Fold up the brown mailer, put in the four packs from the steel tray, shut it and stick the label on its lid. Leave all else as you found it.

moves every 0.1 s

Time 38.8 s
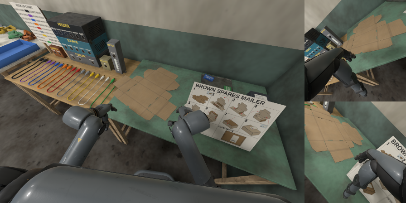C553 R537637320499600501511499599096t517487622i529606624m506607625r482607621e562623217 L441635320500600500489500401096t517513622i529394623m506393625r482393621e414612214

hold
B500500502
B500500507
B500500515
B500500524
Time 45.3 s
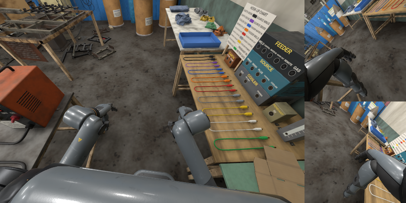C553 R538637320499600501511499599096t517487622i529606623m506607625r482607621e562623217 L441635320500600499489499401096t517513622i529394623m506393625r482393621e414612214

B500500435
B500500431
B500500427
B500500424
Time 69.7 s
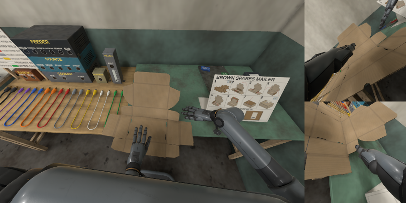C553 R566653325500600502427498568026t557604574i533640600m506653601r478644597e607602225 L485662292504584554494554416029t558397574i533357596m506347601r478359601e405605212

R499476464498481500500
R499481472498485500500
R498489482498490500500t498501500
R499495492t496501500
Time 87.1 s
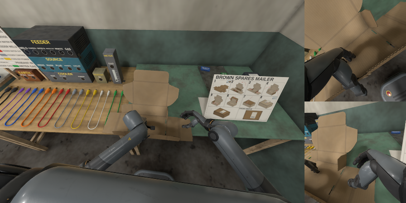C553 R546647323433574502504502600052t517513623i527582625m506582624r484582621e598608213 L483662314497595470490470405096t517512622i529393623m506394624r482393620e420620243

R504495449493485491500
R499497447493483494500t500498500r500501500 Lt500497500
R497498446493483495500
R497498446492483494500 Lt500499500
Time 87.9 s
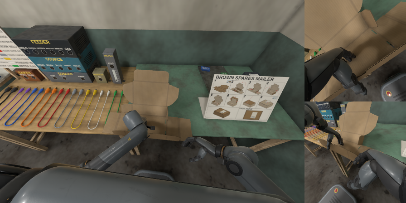C553 R544649283438576481482510598056t517510623i527583625m506583624r484584621e608584190 L483662314497595470490470405096t517510622i529393623m506394624r482393620e419620243

R486522499506520515500 Lt500499500m500480496
R486522502507520514500
R488520503506519513500
R493513503503512508500
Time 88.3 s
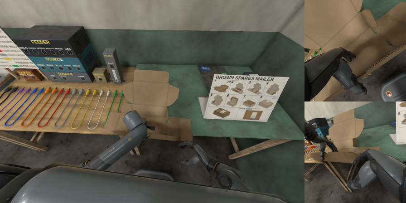C553 R538657283422562507509500600056t517510623i527583625m506583624r484584621e595588179 L483662314497595470490470405096t517510622i529393623m506394624r482393620e420620243

hold
hold
hold
R499501503
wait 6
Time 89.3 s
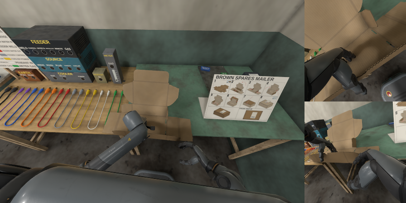C553 R538657283421561508511500599056t517510623i527583625m506583624r484584621e593589179 L483662314497595470490470405096t517510622i529393623m506394624r482393620e419620242

R501501517500499500500t500499500m500501500r500501500
R502501530t500497500i500502500m500503500r500502500
R500502536500499503500i500503500r500503500 Lm500480496
R495503535500499506500i500502500r500502500
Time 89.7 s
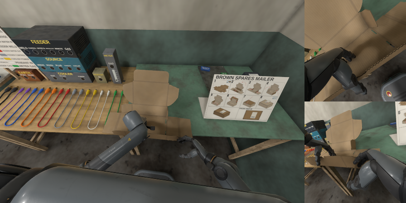C553 R538657293420560508509499600060t517508623i527585625m506585624r484585621e594595185 L483662314497595470490470405096t517510622i529393623m506393624r482393620e419620242

R489503533500500508500t500496500i500504500m500504500r500503500e500521526
R482503528500500510500t500498500m500502500e494521523
R475504522501500510500t500495500i501507500m500506501r500505500e492519519
R471504516501500509500t500498500i500505500m500502500r500502500
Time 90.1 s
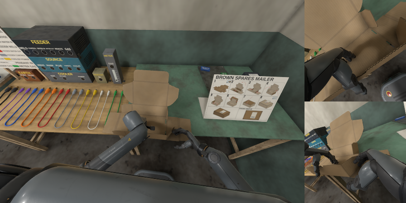C553 R531658303412548508509499600067t516505624i527589625m506589624r484589621e593604196 L483662314497595470490470405096t517510622i529393623m506394624r482393620e419620242

R469503510500500506500t500494500i501508500m500505500r500505500
R468502503500500503500t500497500i501506500m500502500r500502500
R469502495t500494500i501509499m500506500r499506500
R472502488t500497500i500505499m500503500r500503500
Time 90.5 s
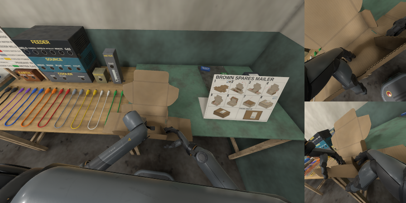C553 R517658304410542508509499600079t516500624i528597625m506594625r483593621e586609197 L483662314497595470490470405096t517510622i529393623m506394624r482393620e419620242

R478501485t501495500i501506499m500505500r500505500
R484501486
R491501493i500501500
R497502499i500496501
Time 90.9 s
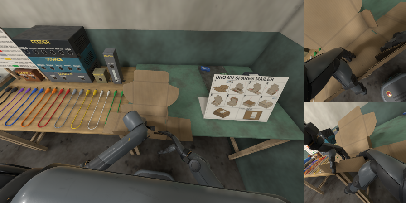C553 R511658298410542509509499600090t517495624i529604623m506599624r483598621e581608191 L483662314497595470490470405096t517510622i529393623m506393624r482393620e419620242

Ri499494501
Ri499494501
R498502501499500500500i499495501
Ri500496501m500499500
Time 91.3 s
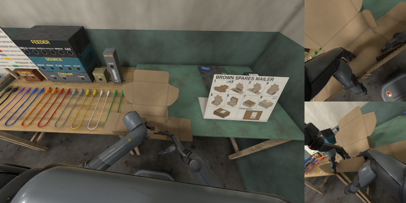C553 R511658297410542508509499600088t517495624i528600624m506599625r483598621e582608191 L483662314497596470490470405096t517510622i529393623m506393624r482393620e419620242

Ri500496501
R501503504t500498500i500498502m500502500r500503500
R512503512t500497500i500500502m500503500r500504500
R525503519t500498500i500498501m500502500r500502500
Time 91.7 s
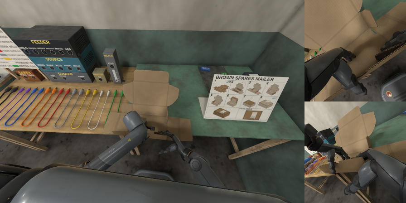C553 R513659299410542508509500600091t517493623i528600625m506600625r483601621e584608193 L483662314497596471490470405096t517510622i529393623m506393624r482393620e419620242

R535503515500500498500t500495499i500503499m500506500r500506500
R539504503502501494500t500498499i500504499m500503500r500503500e523485498
R535507490507505488500t500493497i501512496m500508498r499507499 Lm500480496
R529511481512508482500t500499500i501506498m500502500r500501500
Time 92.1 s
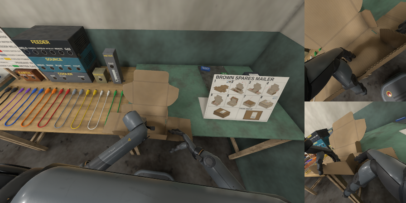C553 R528660299414550513512494599096t517488622i529603625m506606624r482606621e592602192 L483662314497595470490470405096t517510622i529393623m506394624r482393620e419620242

R525514476515509478500t500494498i501508496m500506498r499506498
R522515476516509478500t500488495i501512494m500510495r499508495
R522517478516509478500i501512494r499509495
R522519480516508478500t500502500i500501499m500497501r500498501
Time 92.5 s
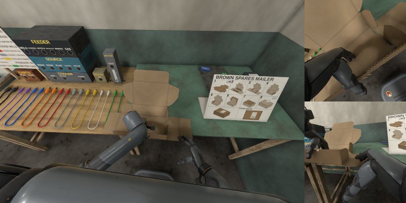C553 R540667289438568539519465592096t517478618i530611621m506616620r481614617e600591186 L483662314497595470490470405096t517510622i529393623m506394624r482393620e419620243

R517522484517506479500t500501500i501505497m500499500r500501500
R512526490518503479500t500496498i501509495m500504497r499505496
R508530497519501480500t500488493i502516489m500510493r499510493
R506533501520499482500t500493496i500504497m500499501r500499501
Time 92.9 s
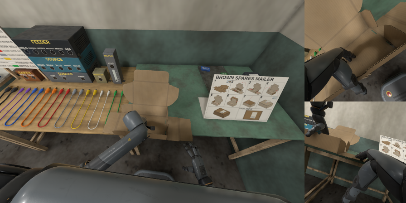C553 R548678284463569562508436577096t517474616i530617618m506619617r481619614e599594189 L483662314497595470490470405096t517510622i529393623m506393624r482393620e419620243

R505534503520498482500t500500499i500503497m500501500r500501500
R504534505518498482500t500499500i500502497m500504497r500503497
R503530509513499487500t500494494i501509492m500511491r499506494 Lt501499500m500479496
R503523513508499492500t500490492i501510491m500511491r499510492
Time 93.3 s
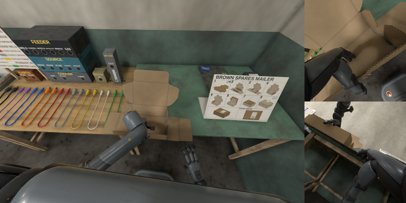C553 R550691286477557579489418556096t517470614i531622613m506623614r480622611e591608199 L483662314497595470490470405096t518510622i529393623m506393624r482393620e419620242

R502514510m500508493r499508493
Rt500497496r499507495 Lm500479495
hold
Rr500501499
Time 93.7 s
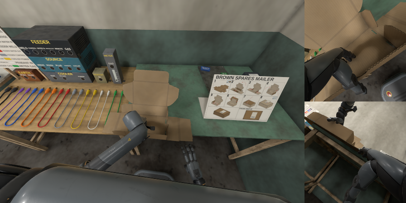C553 R551694288478555580486417553096t517463607i532629607m506631607r480631604e589611203 L483662314497595470490470405096t518509622i529393623m506394624r482393620e419620242

Lt499500500m500478495
hold
R500501503
hold
R500500503 Lm500478494
hold
R500501503
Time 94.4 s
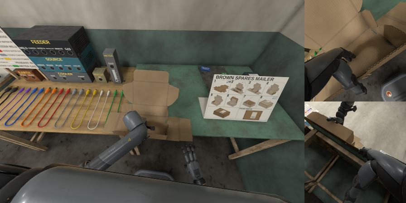C553 R551694288478555580486417554096t517463606i532629606m506631607r480630604e589610202 L483662314497595470490470405096t517509622i529393623m506393624r482393620e419620242

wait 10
Lt501500500m500479495
hold
hold
hold
hold
hold
Lt499500500
hold
hold
hold
hold
hold
Lm500479496
hold
hold
hold
Lm500479495
hold
R500501505
R501501518
R502500532m500499501 Lm500478495
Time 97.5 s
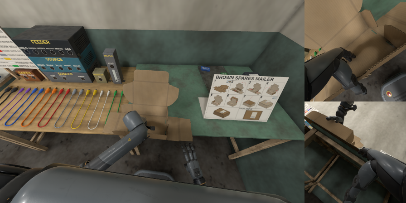C553 R551694291478555580486417554096t517463606i532629606m506631607r480630604e589611204 L483662314497595470490470405096t517510622i529393623m506393624r482393620e419620243

R502491533499499499500
R501481525499497499500t500503502i500498503m500497503r500498502
R501473515498491499500t500502502i500499501m500499500r500496504e527483500 Lm500478494
R502469508497486499500t500507505i500495503m500498501r501494506e536475503
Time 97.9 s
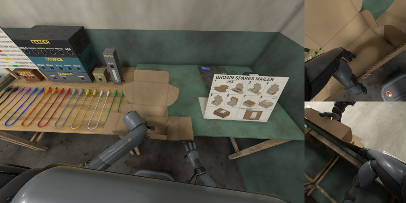C553 R552686301474557578481418553096t517465608i532628608m506628609r480629606e595608206 L483662314497595470490470405096t517510622i529393623m506393624r482393620e419620242

R502471506496484499500t500514509i500491505m500495502r501494505 Lm500478494
R501475507496484499500t499515509i500492505m500495503 Lt501500500
R499478507495485498500t499518509i500491505m500493504r500496503
R499480507495486497500t500513506i500494503m500495503
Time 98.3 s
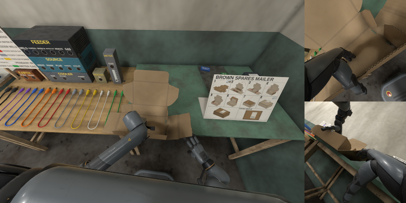C553 R551674302458562566466422552096t516481618i530617615m506623612r480622611e609597209 L483662314497595470490470405096t518510622i529393623m506393624r482393620e419620242

R498481507495486497500t500511505i500495503m500495503r500497502
R498481508495486497500i500498501r500498502
R497482509495487497500t500507502i500498501m500497502r500497502 Lt500499500
R496483510495488496500t501514502i499488506m500487508r501493505
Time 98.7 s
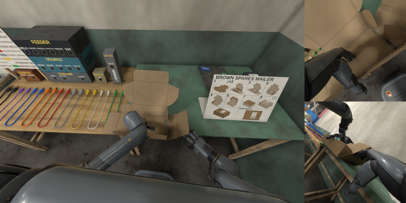C553 R550666303449569552452427549096t516493623i530610618m506618615r481619614e618587217 L483662314497595470490470405096t518509622i529393623m506393624r482393620e419620242

R494484510496487496500t501516501i499488506r501488507
R493484510496487496500t501511500i500492504 Lt499499501m500479495
R492485511495487495500t500512502i500491504m500492504r501491503
R491486512496488495500t500509502i500491504m500492503r501491501 Lt499503500i500501501m500486498r500501501
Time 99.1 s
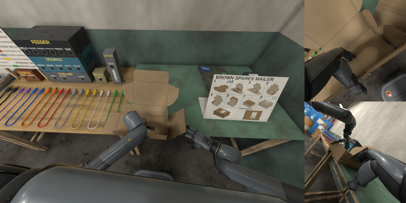C553 R547659305446575538438434543075t517509625i528598625m506604623r482607621e623578227 L483662314497595470490470405096t517510622i529393623m506393624r482393620e419620242

R490487512496488495500t500509502i500492503m500493502 Lt499500500i500504501m500496500r500505501
R488487512496488495500t500510499i500491501m500491500r501494500 Lt500496501i500505502m500500501
R487488512497489495500t500509499i500491500r500495500 Lt500497501i500502501
R487488511497489495500t500505498i500494499r501493500 Lt500499500m500497501
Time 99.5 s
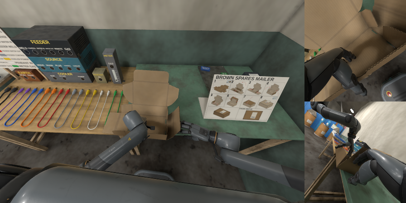C553 R542653308447581525426441533050t517522626i527585627m506591625r483598621e625572237 L483663314497595470490470405096t517512622i529397625m506396623r482397621e419620242

R485489510497489495500t501508496i499490497m500492499 Lt500500499i500499500
R484490511498488495500t499487498i500500497m500491499r501487500 Li500498500m500496501
R481491511499487497500t499480500i501508499m500498500r500495500 Lt500501499
R478493511499488498500t499489500i500501500m500493500r501489500 Li500498499
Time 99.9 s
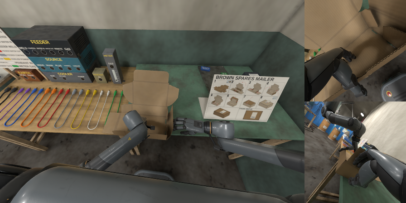C553 R535648311449585513418447520051t517515624i527583625m506582624r484587621e624568249 L483663314497595470490470405096t517513621i529397624m506396622r482397621e419620242

R478497509499489499500t500494500i500502500m500500501r500498500 Lt500501500
R479499507499492500500t500502500i500499500m500497500r500498500 Lt500501500
R481502506499495500500t500502500i500500499r500498500 Lm500495501
R481504504500498501500i500499500m500497500
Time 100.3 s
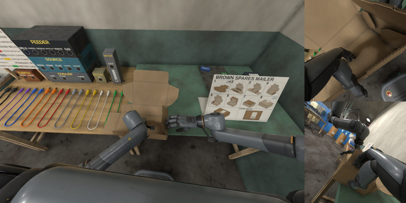C553 R527647314448585506415448510049t517511624i526576624m506579624r484583621e620569259 L483663314497595470490469405096t517515620i529396624m506396622r482397621e419620242

R483505504500499502500t500504500r500495500 L495516496493499501500
R484504504500499503500t500504500i500501502m500498501r500495500
R486505504500498504500t500505500i500501501m500498501r500495500
R488505503500498503500t500505500r500495500 Li500498500
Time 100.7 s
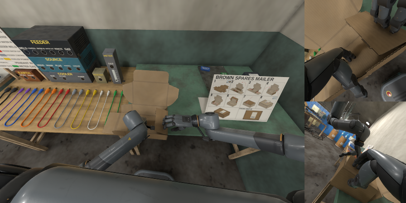C553 R522647314444583505418444508040t517516624i526572624m506573624r485577621e618573262 L483663314497595470490470405096t517515620i529396624m506396622r482397621e419620242

R492505503t500501500i500500501m500501501r500496500
R496505502500501500500t500505499i500498500m500502501
Rt501510498i500495499m500501501
Rt500502500i500502500m500503501
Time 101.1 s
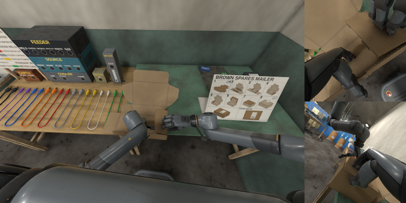C553 R520647315442581505419442507032t517522623i526571624m506570623r485574621e618575262 L483663314497595470490470405096t517515620i529395624m506395622r482397621e419620242

Rm500504502 L495513496m500497501
Ri500504501m500505502 L494496493t500503499i501494497m500492499r499495497
Rm500505502 L493475491t500510496i501487493m500489497r498485492
Rt500499500m500503502 L492453497t500515491i502486492m500485492r498480490
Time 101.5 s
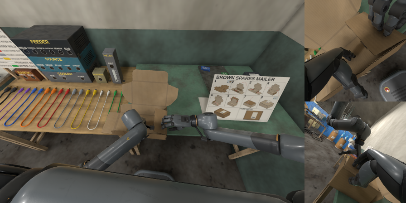C553 R520647314442581505419442507037t517521624i526574625m506575624r485574621e618575261 L482658311496594466490466407096t517519619i530389621m506388621r482392618e419620241

Ri500499500 L490443504499499500500i502487491m500489493
L486447517503499500500m500492495r499491495
Rm500499501 L481456531507499500500m500496497
Rm500498500 L476463541511500499500t500502498
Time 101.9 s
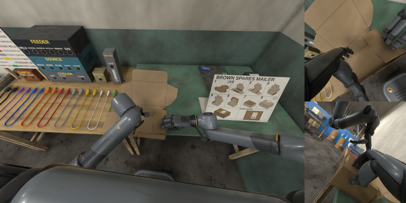C553 R520648314442582505419442507038t517521624i526573625m506577626r485574621e618575261 L476635318497596471491471405096t517530611i531377612m506376614r480376610e420619249

Rm500497500 L474469545513500499500r500500499e489492522
Rm500497500 L474470547513499499500e488491521
Rm500496500 L475471547513499499500e491492520
Rm500496499 L475471548514500499500
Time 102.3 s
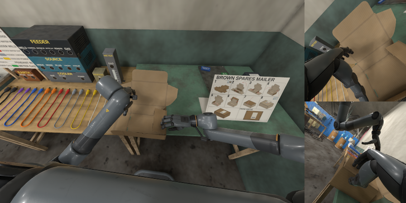C553 R520648314442582505419442507037t517521624i526573625m506576625r485574621e618575261 L465622339499599490491490401096t517531611i531376612m506375613r480376609e416616258

L478474549513500499500
Rm500495499 L486482553509499499500
L497494556505499499500
Rm500495499 L503512549
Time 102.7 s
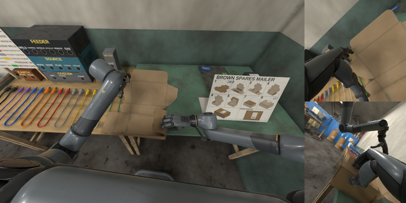C553 R520647314442582505419442507037t517521624i526573625m506575625r485574621e618575261 L459614362500600503491503400096t517531610i531376612m506375613r480376609e417612271

Rm500495499 L504527534
L501536504
Rm500494499 L498536476
L495522454
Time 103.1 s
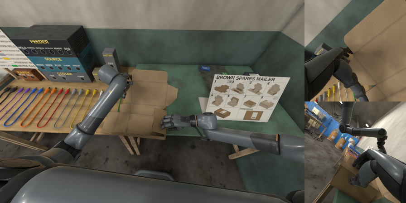C553 R520647314442581505419442507036t517521624i526573625m506574625r485574621e618575261 L459627366500600504491504400096t517531610i531376612m506375613r480376609e417613267

L494505442
L495500439
L496503443i500504502
L496506455
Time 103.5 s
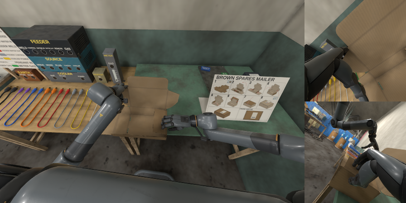C553 R520648314442582505419442507035t517521624i526573625m506571624r485574621e618575261 L457625342501600507492507401096t517531610i532372609m506375613r480376609e412616245

Rm500499500 L497509468i499506504
L499506484i499505504
Rm500500501 L500504495
Rm500501501 Li500503502
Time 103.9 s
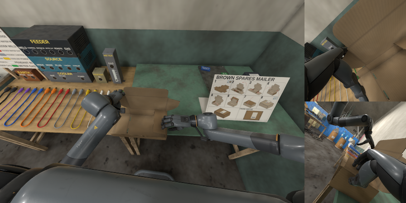C553 R520648314442582505419442507035t517521624i526573625m506570624r485574621e618575261 L456627333501600505491506401096t517531610i531377612m506375613r480376609e410615236

Li500502501
R500503501m500502501
R499503505500500500500
R498502510500499500500m500502501 Li500500499
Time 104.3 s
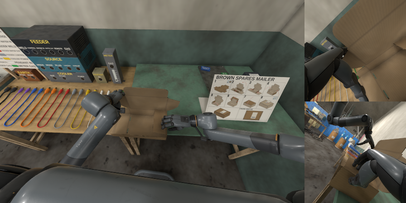C553 R520648315442581505419442507035t517521624i526573625m506571624r485574621e618575262 L456627333501600505491505401096t517531610i531378613m506375613r480376609e410615236

R497502511m500502501 Li500499499
R498504509499499498500t500502500i500497500m500499501r500497500
R499511506499500494500t500504499m500499500 Li500499500
R499518503499501488500t501510498i500495499m500497499
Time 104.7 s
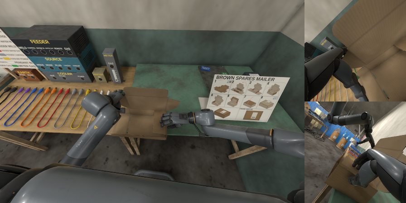C553 R519649318445583503417445505033t517522623i526571625m506573625r485572621e616575266 L456627333501600505491505400096t517531610i531377612m506375613r480376609e410615236

R497522502498501480500t501510498i500495499m500496499r500495500
R495522502498500474500t500503500i500497499m500497500
R494520501498500471500
R493519501498501470500t500501500i500498500r500499500
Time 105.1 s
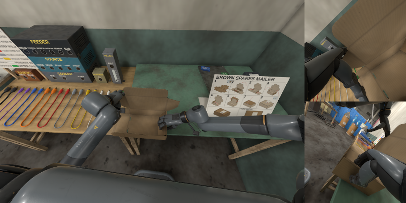C553 R518658318477597501403477506027t517527623i526569624m506570624r486568621e610565279 L456627333501600505491505400096t517531610i531376611m506375613r480376609e410615236

R494514501497500470500t500505499i500497500m500498500
R497510502498500472500t501507499i500496500
R501506502t501509498m500498499
R505504501500500498500t501509498i500495499m500497499r500498500
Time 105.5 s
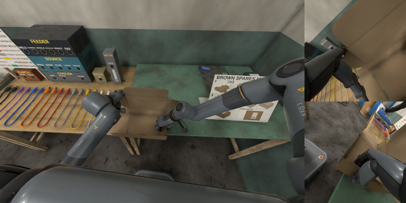C553 R518662318513599499401513507025t517527623i525568624m506569624r486568621e589545298 L456627333501600505491505400096t517531610i531376611m506375613r480376609e411615236

R508504498500500505500t500511498
R509505498500500506500i500494499m500496500
R506505499500500506500t501511498i500493499r500497499
R503505499500501506500t502511497i499492498m500495499r500496499
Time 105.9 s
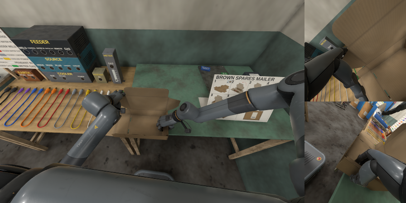C553 R519662318505600500400505506023t517529623i525568624m506569625r486568621e596550294 L456627333501600504491504400096t517531610i531376612m506375613r480376609e410615237

R502506499500501507500t502512497i499491498
R503506499500500507500t502514496i499491498m500494498
hold
Rt502516496i499490498r500496499
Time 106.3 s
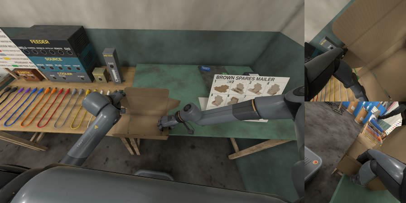C553 R519663318497600501400497506021t517530622i525567624m506568624r486568621e602556289 L456627333501600504491504400096t517531610i531376612m506375613r480376609e410615237

hold
Rt503517495i499489497m500493498r500495499
hold
Rt503519494i499488497
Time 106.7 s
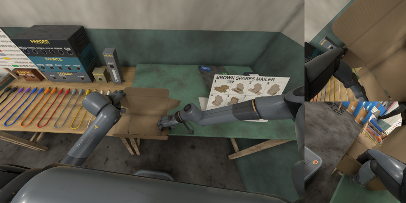C553 R520663318497600501400497507021t517530622i525567624m506568624r486567621e602556289 L456627333501600504491504400096t517531610i531376612m506375613r480376609e411615237

hold
Rt503521493i499487496m500492498r500495498
Li500499500
Rt503523492i499486496m500492497
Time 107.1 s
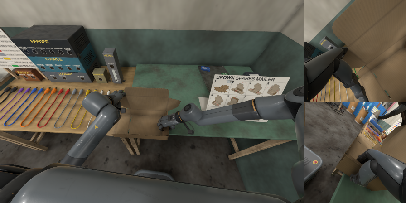C553 R520663318497600501400497506020t517530622i525566624m506567624r486567621e602556289 L456627333501600504491504400096t517531610i531376612m506375613r480376609e411615237

hold
Li500501501
hold
hold
